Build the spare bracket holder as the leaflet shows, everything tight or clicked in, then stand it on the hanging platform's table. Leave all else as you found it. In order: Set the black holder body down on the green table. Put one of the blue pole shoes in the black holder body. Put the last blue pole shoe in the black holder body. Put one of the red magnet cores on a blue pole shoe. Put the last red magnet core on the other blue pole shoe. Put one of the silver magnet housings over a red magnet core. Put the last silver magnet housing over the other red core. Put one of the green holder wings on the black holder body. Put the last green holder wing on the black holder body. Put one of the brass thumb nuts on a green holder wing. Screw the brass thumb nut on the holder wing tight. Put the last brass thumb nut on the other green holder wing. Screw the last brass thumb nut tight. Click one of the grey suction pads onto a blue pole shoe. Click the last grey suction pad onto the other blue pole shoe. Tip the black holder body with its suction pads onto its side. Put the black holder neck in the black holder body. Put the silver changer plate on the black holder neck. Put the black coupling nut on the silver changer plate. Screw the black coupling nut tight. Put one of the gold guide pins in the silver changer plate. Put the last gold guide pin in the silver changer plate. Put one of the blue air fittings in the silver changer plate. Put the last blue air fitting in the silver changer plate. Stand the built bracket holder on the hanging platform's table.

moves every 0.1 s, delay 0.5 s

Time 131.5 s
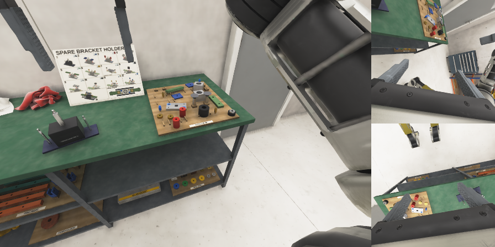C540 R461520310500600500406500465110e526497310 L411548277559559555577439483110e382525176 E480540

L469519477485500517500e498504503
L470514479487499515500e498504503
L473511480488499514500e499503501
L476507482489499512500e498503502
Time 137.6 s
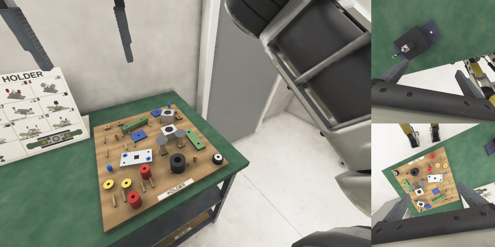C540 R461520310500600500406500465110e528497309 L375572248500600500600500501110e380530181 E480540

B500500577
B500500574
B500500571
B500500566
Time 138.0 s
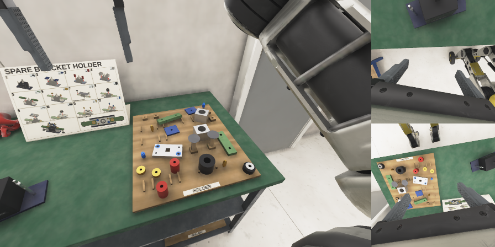C540 R461520310500600500406500465110e528497309 L375572248500600500600500501110e380530181 E480540

B500500560
R501500500 B500500554
L500500501 B500500547
B500500539
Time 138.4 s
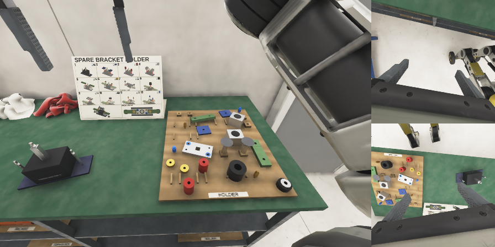C540 R461520310500600500406500465110e525497310 L375572248500600500600500501110e381530177 E480540

B500500530
B500500521
R501500501 B500500513
L500500501
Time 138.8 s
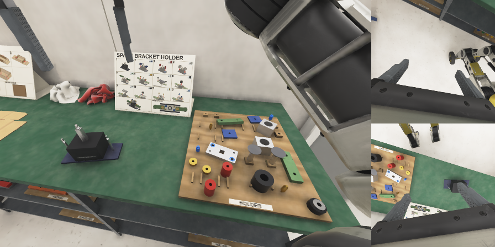C540 R461520310500600500406500465110e525497310 L375572248500600500600500501110e381530177 E480540

hold
hold
hold
L505500509500500500460
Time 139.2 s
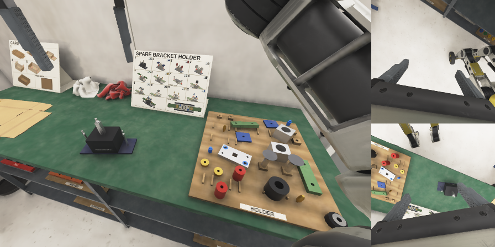C540 R461520310500600500406500465110e526497310 L375572248500600500600500501110e381530177 E480540

L510500521500500500460
L516500534500500500460
L521500544500500500463
L523500549
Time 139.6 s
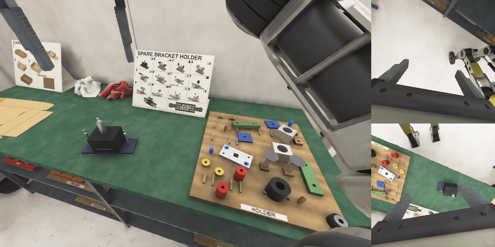C540 R461520310500600500406500465110e526497310 L375572249500600500600500501110e381530178 E480540

L524500551
L525500552
L525500552
L525500551e506501556
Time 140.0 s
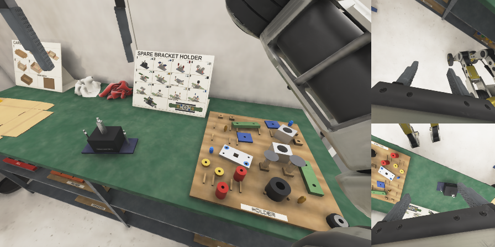C540 R461520310500600500406500465110e526497310 L383572265500600500600500501040e375532192 E480540

L525500551e510498553
L524500551501501500500
L524501551
L524500552
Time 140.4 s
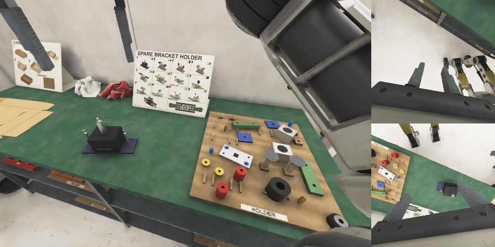C540 R461520310500600500406500465110e526497310 L392572285500600500600500501040e373535218 E480540

L524500552
L524500552
L524500551
L523500549
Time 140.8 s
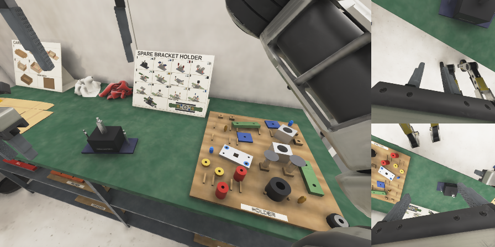C540 R461520310500600500406500465110e526497310 L405572311500600499600500500040e380534242 E480540

L521500545
L515500534501501500500
L509500523
L503499512
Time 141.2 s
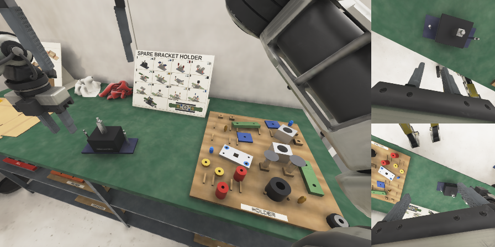C540 R461520310500600500406500465110e526497310 L415573334500600499600500500040e394532263 E480540

hold
L499500500
hold
L500502500
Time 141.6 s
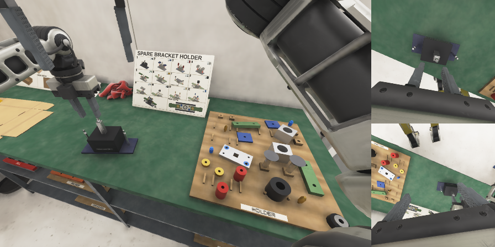C540 R461520310500600500406500465110e526497310 L421573346500600499600500499040e411529276 E480540

L501510501
L501519501
L501525501
L501528501
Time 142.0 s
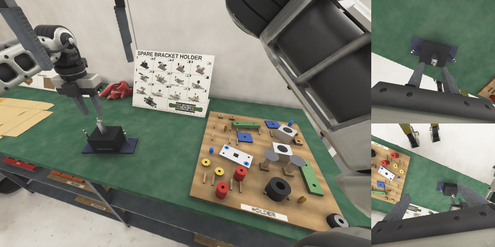C540 R461520310500600500406500465110e526497310 L422572347500600500600500499040e412529277 E480540

L501528500
L500527500
L500523500
L500518500
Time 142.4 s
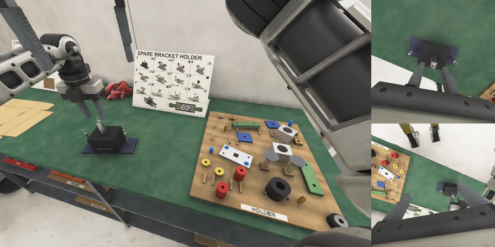C540 R461520310500600500406500465110e526497310 L422580348500600500600500499040e412533277 E480540

L500511500
hold
hold
hold
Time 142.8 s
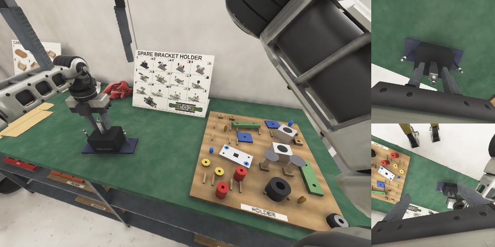C540 R461520310500600500406500465110e526497310 L422592348500600500600500499040e412538276 E480540

R508507504500509500462e513496503 L500500500500500500460
R518515509500519500500e528494507
R530522514500529500500e538501512
R537529517500538500500e545508514 L500498500
R541533519500543500500 L500488500
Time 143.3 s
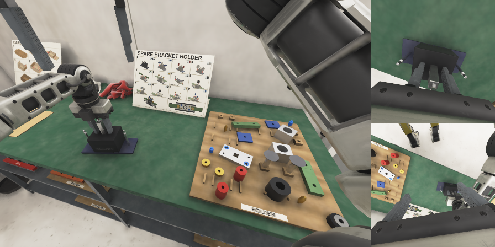C540 R461520310500600500406500465110e526497310 L422594348500600500600500499040e412540276 E480540

R543533519499544500500 L502477500
R543532518500544500500 L509471498501506500500
R543532518500544500500 L519469495501514500500
R543533519500544500500 L527479491500519500500
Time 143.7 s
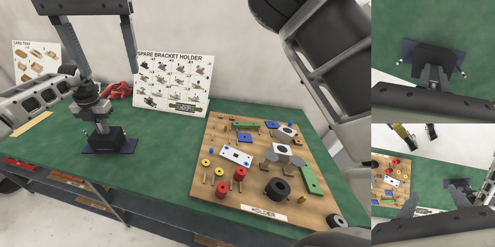C540 R473529316500600501400500507072e541497315 L422594347500600500600500499016e411540276 E480540

R543533519500544500500e542513495 L532488490500522500500
R543533519500544500500e540513492 L534495488500524500500
R543532519500544500500e537515491 L533495488500525500500
R543533519500544499500 L533494489500525500500
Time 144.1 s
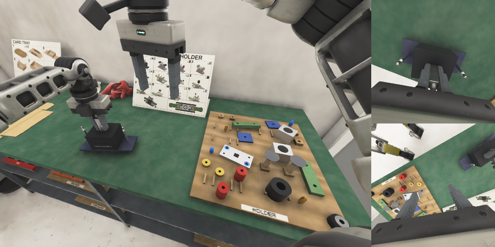C540 R489542324500600500421500561072e562504318 L425588346500600500600500493016e411536276 E480540

R543533519500544499500 L533494489500524499500
R543533518500544500500 L533494489500524499500
R542533519501544500500 L533494488500524500500
R542533519501544500500 L534494488500525500500
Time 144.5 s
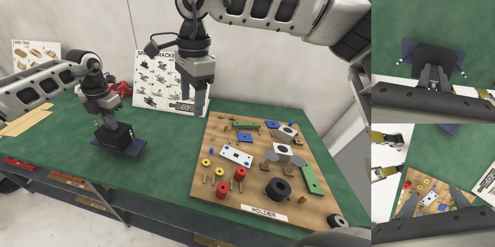C540 R511559334500600500486500599072e580510315 L440585341500600500589500454016e411536276 E480540

R543533519500544500500e520513487 L533494489500524500500
R543533519500544500500e518512487 L533495489500524500500
R542533519501544499500e515513489 L533495488500524500500
R541532518500542499500e511510491 L533495488500524500500
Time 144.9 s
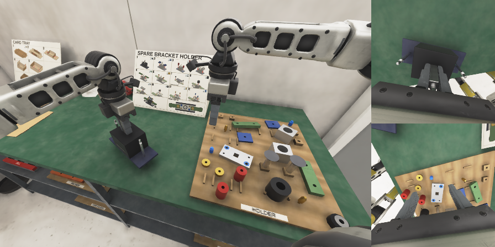C540 R529574342500600500551500586072e594519310 L455585337500600500566500425016e414537277 E480540

R538529517500539500500 L533494489500524500500
R529522513501530500500 L533494489500524500500
R520515508501520499500 L533494489500524500500
R510507504501510499500 L531496488500524500500
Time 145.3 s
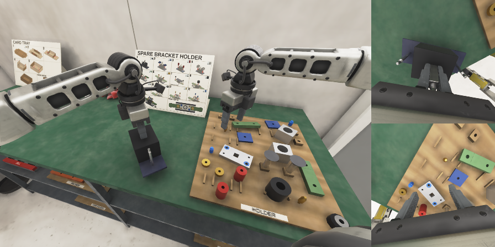C540 R546587350500600499591501542072e602525304 L468585333500600500537500407016e420537280 E480540

R503501501500503500500 L527499490500522499500
L517506493500513499500
L507512497
L501511499
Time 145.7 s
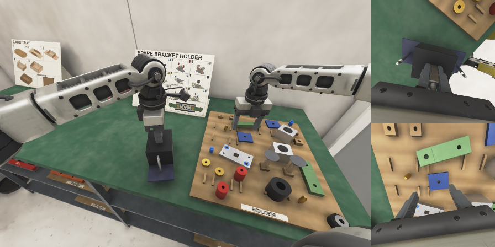C540 R561599358500600500599500488072e604528302 L484584327500600500495500400016e428536283 E480540

L500507500
L500505499
L500504499
L500501499
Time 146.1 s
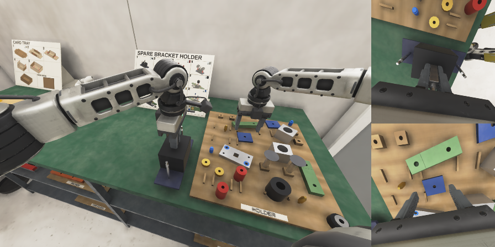C540 R562600358500600499599500485072e604528302 L492588324500600500474500403016e433538284 E480540

L500497500
hold
hold
L500495500
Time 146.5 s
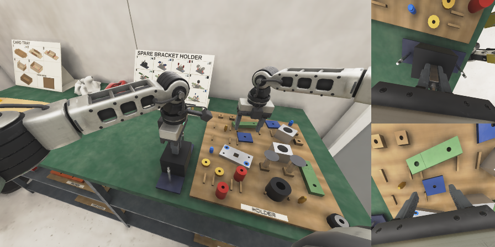C540 R562600358500600499599500486072e604528302 L492594324500600500475500403016e433541284 E480540

hold
hold
L500495499
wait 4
L500500500500500500520
hold
hold
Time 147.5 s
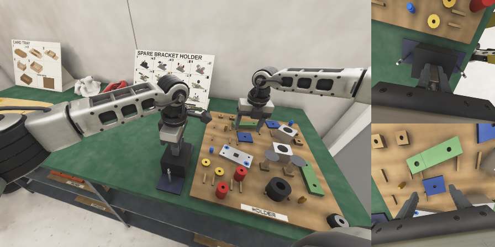C540 R562600358500600499599500486072e604528302 L492594324500600500475500403016e433541283 E480540

hold
R500502500 L500498499
R501508500500499500500 L500488499
R502514501501498500500 L500475500
R502517501 L499459500
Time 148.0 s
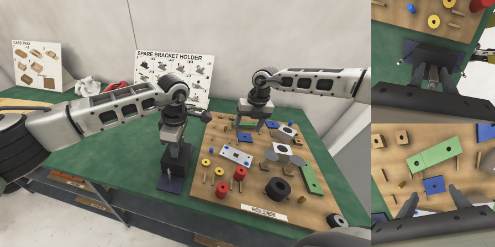C540 R562600358500600500599500486072e604528302 L493594325500600500475500403036e433541284 E480540

R501517501500499500500 L495451496500499501500
R501516500 L479461486500495500500
R500512500 L461478476500491500500e454483486
R500506500 L451492470500488500500e446489480
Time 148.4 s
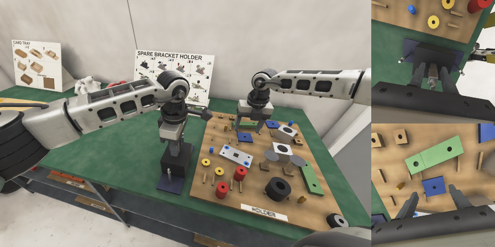C540 R562603358500600500599500487072e604529303 L492588325500600500475500403036e433538284 E480540

L449498467499487500500
L448501466499486500500
L447502466499486500500
L447502466499487500500
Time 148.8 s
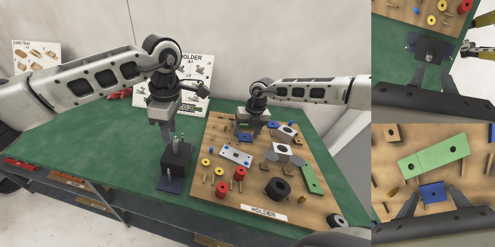C540 R563610358500600500599500488072e603531304 L483572319500600501482501402036e422528281 E480540

L448502466499487500500
L448502466499487501500
L448502466499486501500
L448502466499486500500
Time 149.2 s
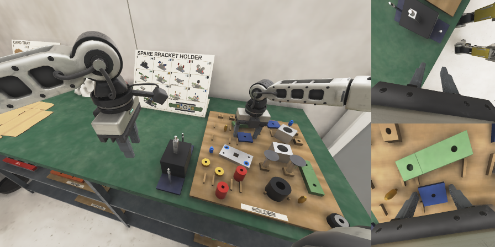C540 R563610358500600500599500488072e603531304 L461571304500600501502501400036e399529268 E480540

L447502466499487500500
L448502466499487500500
L448502466499487500500
L448501467499487501500
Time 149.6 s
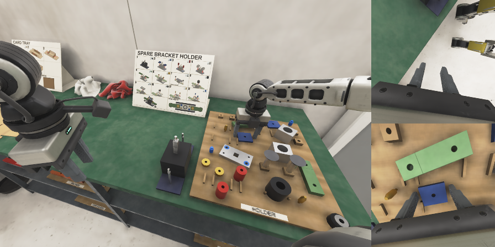C540 R563610358500600500599500488072e603531304 L438571290500600501522501402036e382531247 E480540

L448501467499487501500
L449501467500487500500
L449501467500487500500
L450500468499487501500
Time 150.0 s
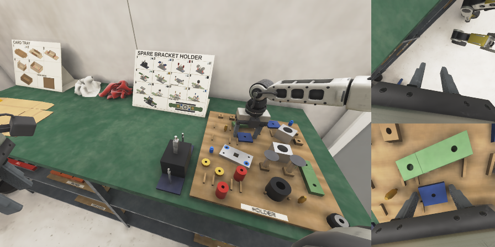C540 R563610358500600500599500488072e603531304 L412572273500600500543500410036e373532218 E480540

L455500471499489501500
L466501478500492500500
L478500486500494500500
L489500493
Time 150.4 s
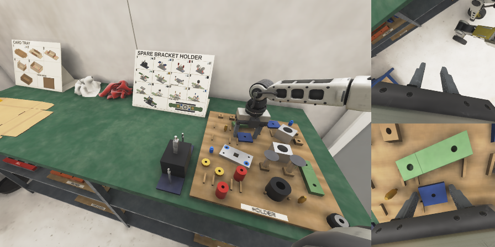C540 R563610358500600500599500488072e603531304 L393572260500600501558500419036e376531191 E480540

hold
hold
hold
hold
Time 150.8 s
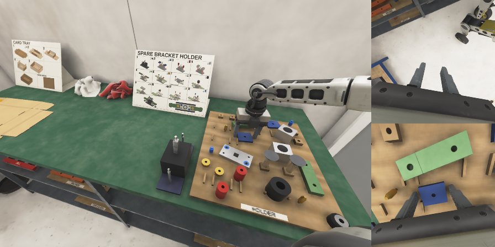C540 R563610358500600500599500488072e603531304 L377572249500600500569500428036e380530179 E480540

R500500500500500500460
R500500500500500500460
R500500500500500500460
R500500500500500500490
R500498500500500500490
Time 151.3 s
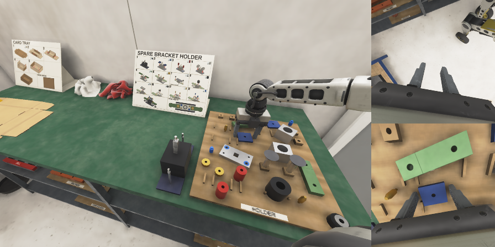C540 R563610358500600500599500488067e603531304 L376572249500600500569500428036e381530178 E480540

R499488500500500500490
R495478499
R479473494500501500500
R462474489500502500500
R451477486500503500500e485488513
R448481485500503500500e479487517 Le500502500
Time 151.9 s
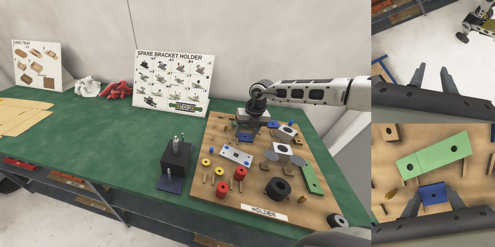C540 R563610358500600500599500488058e603531303 L376572249500600500569500428036e380530178 E480540

R447483485500503500500
R447482484500503500500
R447481484500503501500
R447482484499503501500
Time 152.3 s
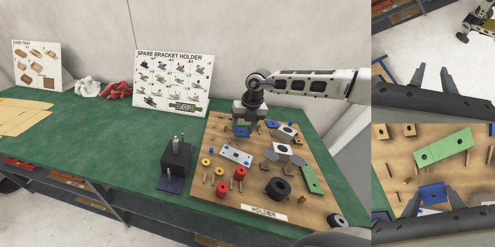C540 R548598354500600500599500485058e600527306 L376573249500600500569500428036e380530178 E480540

R447483485499503500500e460487517
R448484486500503500500
R454487486500503500500
R463493489500502501500
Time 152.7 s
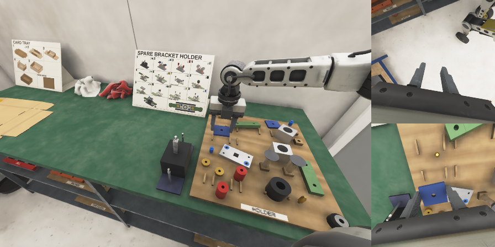C540 R528591348501600501598500481058e588522314 L376572249500600500569500428036e380530178 E480540

R479505494500501501500
R493513498
R500510500
R500503500
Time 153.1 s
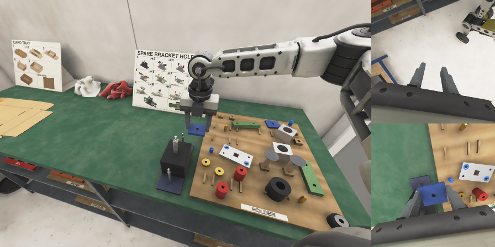C540 R503583340501600500597499476058e571518320 L376572249500600500569500428036e380530178 E480540

R500500500
hold
R501500502
R501502508
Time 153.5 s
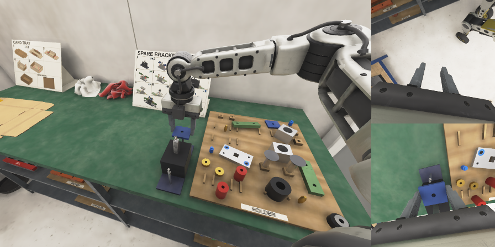C540 R497587339500600500597500475058e566519322 L376572249500600500569500428036e380530178 E480540

R500504513
R500507513
R500507509
R500504505501499500500
